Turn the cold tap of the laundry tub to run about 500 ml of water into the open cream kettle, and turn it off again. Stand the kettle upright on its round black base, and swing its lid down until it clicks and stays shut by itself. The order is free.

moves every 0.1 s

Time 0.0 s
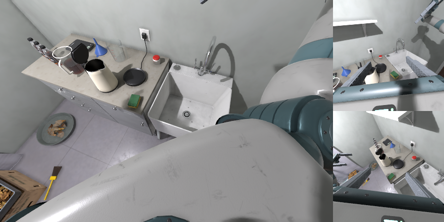C563 R510522342436565541576544548128e618520348 L379547323571534561567490427128e346586225

R501499499 L501499499
R501501499 L501501499
R501507499e499509501 L501506499e500508502
R501515499e499517501 L501515499e500516502
R501524499e500525501 L501524499e500524501
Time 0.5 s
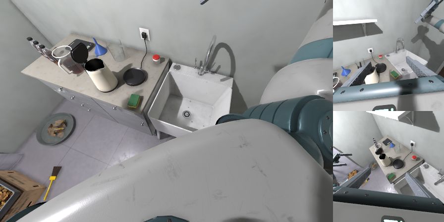C563 R510522342437565541576544548128e618520348 L379548323571534561568490427128e346587225

R501530499e501529500 L501530499e501529500
R501531499e501530500 L501531499e501530500
R501530498e501530500 L501530498e501530500
R501527498e499529501 L501526498e500528502
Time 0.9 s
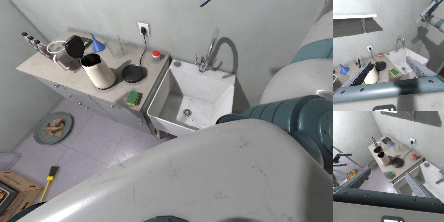C563 R510523342437565542576544548128e619521348 L379549323571534561568490427128e346587225

R501527498e499529501 L501526499e500527502
R501526499e499528501 L501526499e500527502
R501525499e499527501 L501526499e500526502
R501525499e500527501 L501525499e500526502
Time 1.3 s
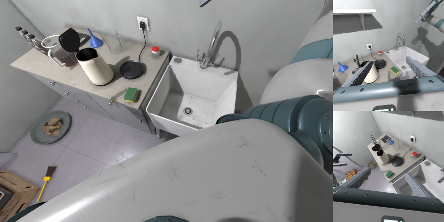C563 R510523342436565541576544548128e619521348 L379549323571534561568490427128e346587225

R501524499e499527501 L501524499e500525502
R501520499e498524501 L501520499e499523504
R501513499e497518501 L501512499e499516504
hold
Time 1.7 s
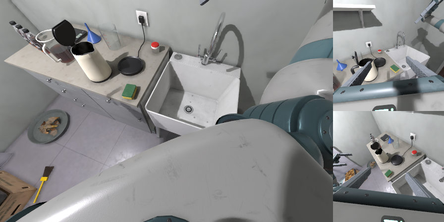C563 R510522342436565541576544548128e618520348 L379548323571534561567490427128e346587225

hold
hold
hold
hold
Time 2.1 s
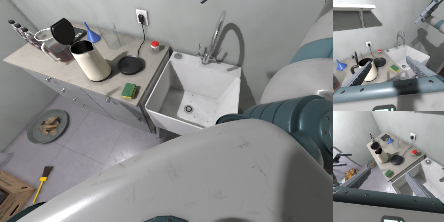C563 R510521342436565541576544548128e618520348 L379547323571534561568490427128e346586225

L500501500500500500496
L496505506498498499500
L492511514496495498490
L485520526494490497500
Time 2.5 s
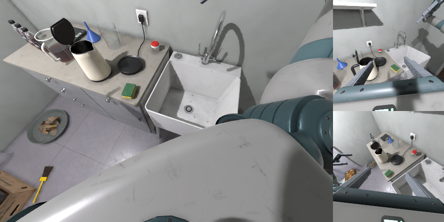C563 R510521342436565541576544548128e618520348 L378549325570534562569488429114e346586226

L479528536491486496490
L474535544489483495500
L471539548488482494489
L470541550488481494500
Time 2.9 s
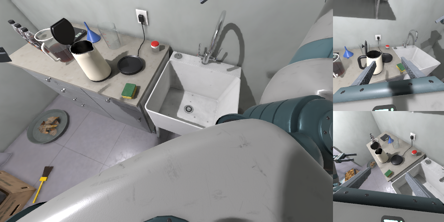C563 R510521342437565541576544548128e618520348 L370560339561538569579476443093e347588229

L469542551487480494489e507507524
L470542551487480494500
L472541552488481494491
L475542552488482495500
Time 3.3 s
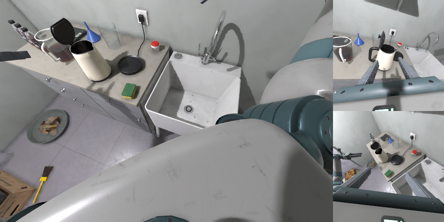C563 R510521342437565542576544548128e618520348 L360574356549545575586463466073e349589238

L478542553489482495500
L481544553489483495500
L484543553490484496500
L489540551491486496500
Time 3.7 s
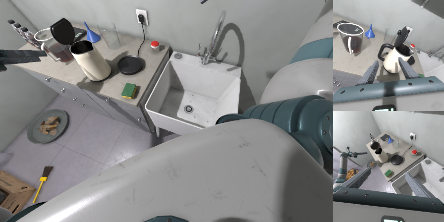C563 R510521342437565542576544548128e618520348 L353589374538552576588454488073e353590250

L493536546493488497500
L496528536495491498500
L498520525497493499500
L499510514
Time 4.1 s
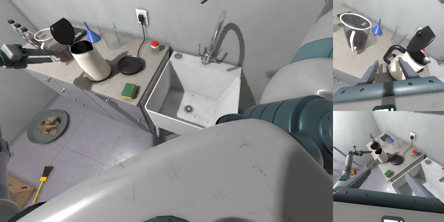C563 R511522342437565541576544548128e618520347 L350600388531557576587451501073e358589261

L500504505
hold
hold
L500499499
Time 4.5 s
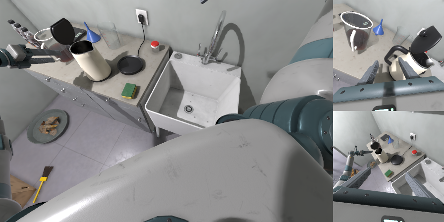C563 R511521342436565541576544548128e618520348 L350601390529557577587451503073e359590262

hold
hold
L501498498
hold
hold
L500498499
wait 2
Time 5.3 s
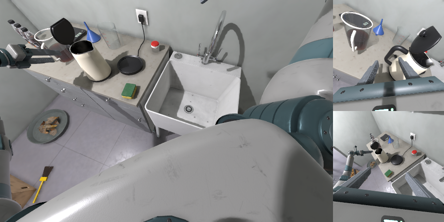C563 R510521342436565541576544548128e618520348 L350601390529557577587451503073e358590262

L503503504
L505508509
L509514517
L511518523
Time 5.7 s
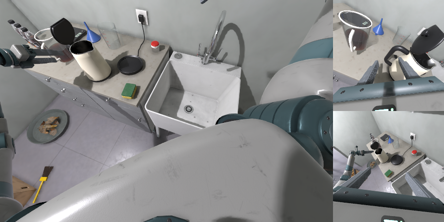C563 R510521342436565541576544548128e618520348 L352604392529557577587451503073e360590264

L513521527
L513522528
L512521528
L512521528
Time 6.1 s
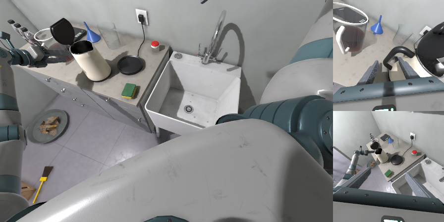C563 R510522342436565541576544548128e618520347 L356611402530557577587450503073e366591272

L511520528
L511521527
L511520526
L510518525
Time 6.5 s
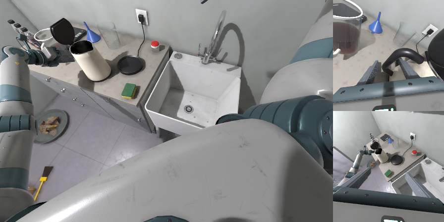C563 R511521342436565541576544548128e618520347 L360619412530557577587451503073e372589282

L508514520
L506510515
L503505508
hold
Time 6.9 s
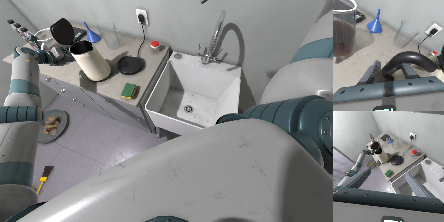C563 R511522342436565541576544548128e618520347 L362623418530557577587451503073e377586288

hold
hold
L500499498500499500474
hold
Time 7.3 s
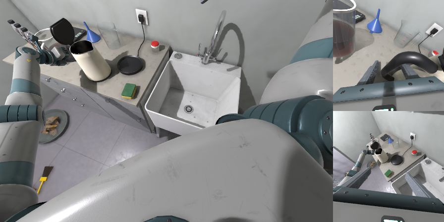C563 R511521342436565541576544548128e618520347 L362623418529557577587451503059e377586289

hold
hold
hold
L501498497499500499496
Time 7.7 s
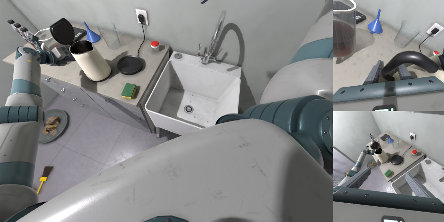C563 R511521342436565541576544548128e618520347 L362623419528557577588452504050e377587288

hold
hold
hold
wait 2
L501497496
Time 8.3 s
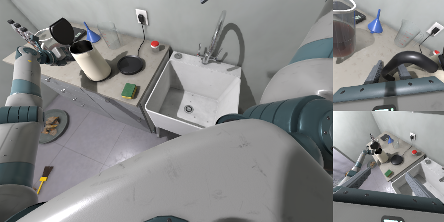C563 R511521342436565541576544548128e618520347 L362624418528558577588452504049e377587288

hold
hold
hold
R507503501501500500495 L501487497500500497500
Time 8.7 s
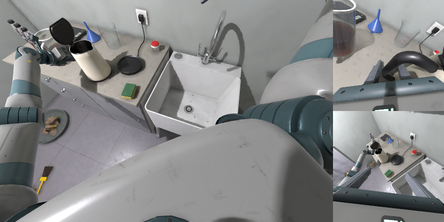C563 R511521342436565541576544548128e618520347 L362624418528558577588453504049e377587287

R516508506501500499485 L502476496501500497500
R530515513502500498500 L506460495503501497500e495496498
R542520517503500498487 L514450494504501497500
R551525522504500497500 L529450491503502496500
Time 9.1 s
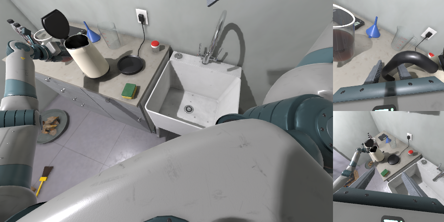C564 R521527347438565543577541549100e628527340 L365612417529554579588452501049e375588284

R556529524504500497488 L544457490502502496500
R557531526504500496500 L559472490
R556532527504500496488 L567487490500503497500
R555533528505500496500 L571495491e514522499
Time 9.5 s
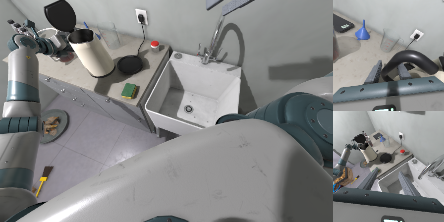C563 R539538357440566545578536551076e648538315 L383604414531552579587451498049e373593280

R553534529505500496487e533508424 L572499491499504497500
R552535530505500497500e524506432 L572498491499504497500
R551536530504500497488 L572498490
R550538531504500496500 L572499490498503497500
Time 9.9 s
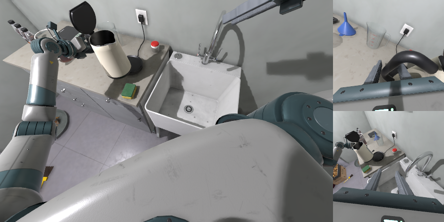C563 R557550367442566548579531553051e658541290 L408604412534552579587451495049e379601280

R548540530505500496493 L572498490498503497500
R546540531505500496500 L572498490498504497500
R545542531505500496500e503505481 L572497490499504498500
R543542532505500496500 L572498490499504498500
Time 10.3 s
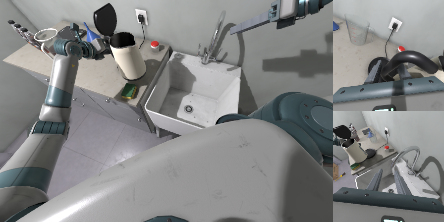C563 R573565379444565551580524555044e660541278 L432605409537552577587451492049e386606283

R542544533505500496500 L572498490499504497500
R540544533504500496500 L572498490498503496500
R539545533504500496500 L572497490497503496500
R537546533504500496500 L572498490497503496500
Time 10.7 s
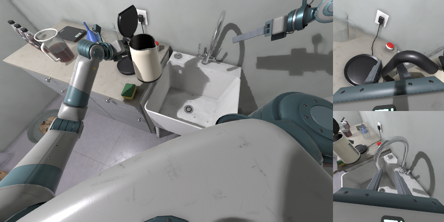C563 R587580390446565554580519557044e660543277 L457605407540552576586450489049e397610287

R535547534505500496500e498506516 L572500490497504496500
R534548535505501496500e498508521 L571505490497504496500
R531548535505501496500e497509524 L569510491498504497500
R528546533504500496500e495508526 L565517493498503497500e527507507
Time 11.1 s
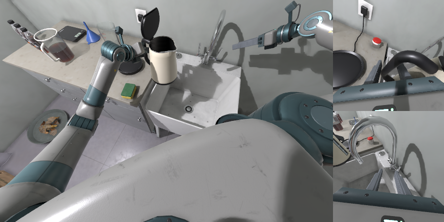C563 R598597402449564557581512558044e659544282 L481607404544552573585449486049e410613291

R524542529503500496500 L560525493498503497500e543515501
R519532523503500497500 L554532494498503497500e543518496
R512522516 L550537494498503497500e545520492
R507512508 L546541496e536516493
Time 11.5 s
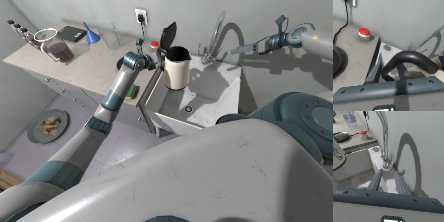C563 R605609410451564559581508559044e657546289 L499620403546552572584449483049e423619291

L544543496498502498500
L541543496498503498500
L538540496
L530531496498502497500
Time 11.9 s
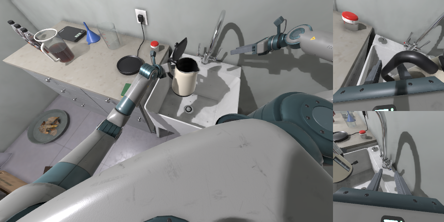C563 R605610411451564559581508558044e657547290 L513635403548552571584449481049e433623288

L523522496
L512511497
hold
hold
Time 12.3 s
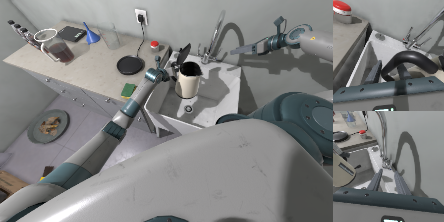C563 R605610411451564559581508558044e657547290 L518640402549552570583449480049e438625287

hold
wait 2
R499497497
R499496496 L499497498
hold
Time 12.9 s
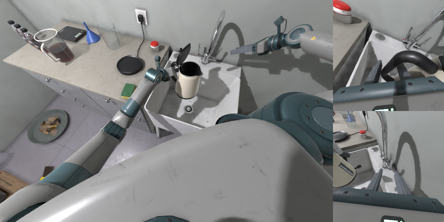C563 R605609411451564559581508558044e657546290 L518640402549552570583449480049e438625287

hold
hold
hold
L500496498e493493507
Le482485514
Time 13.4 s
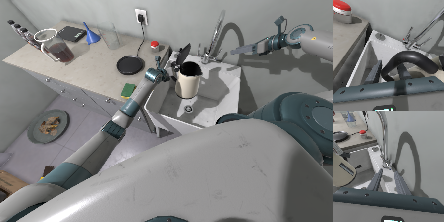C563 R605609411451564559581508558044e657546289 L518640403549552570583449480049e437625287

Le472477520
Le468472523
Le469469524
R499498498 Le472466525
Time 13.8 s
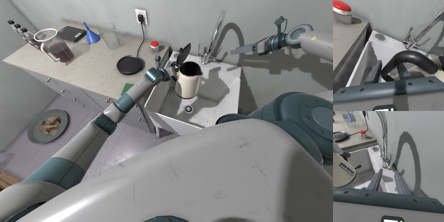C563 R605609411451564559581508558044e657546289 L518640403548552570583448481049e428617293

Le475464525
Le478462525
Le481461524
R497501502 L501497499e490467521
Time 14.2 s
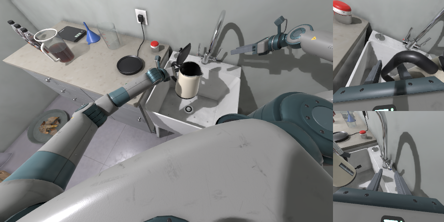C563 R605609411451564559581508558044e657546289 L518640403549552570583448480049e420606300

R494506509 L505498502e502478516
R489515519 L511498507498499499500e515488513
R485522529 L517498510498498499500e525493512
R482526533 L523497514498498498500e532494512
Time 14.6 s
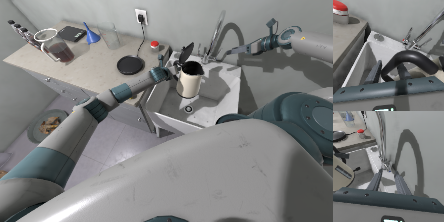C563 R602615418451564559581508559044e655547296 L522640406547552571584449481049e422601304

R480526532 L526497517498497498500e538493512
R480525527 L528497518498497498500e542491512
R481523523 L528496518498497498500e544490512
R483521519 L526496516498497498500e541489510
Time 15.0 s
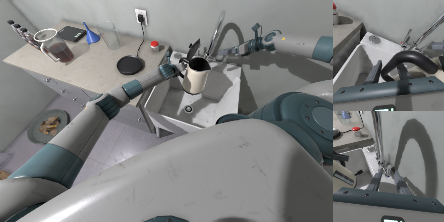C564 R595624428451564559581508559044e650548310 L532640413545553572585449484049e435599307

R485517516 L522497513e537490509
R489511510 L518497510498498498500e531491506
R493504504 L513497506e524492505
R497500500 L508496502e516495503
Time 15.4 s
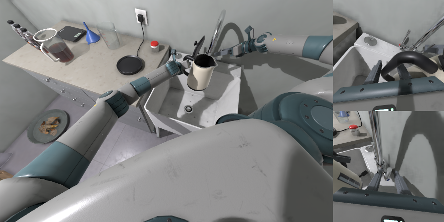C564 R592629432451564559581508558044e646548317 L538641417543553573585449486049e445597309

Le509496503
R499497498 L501497497e505497502
R499497498500500499465 Le504497502
Le503497502
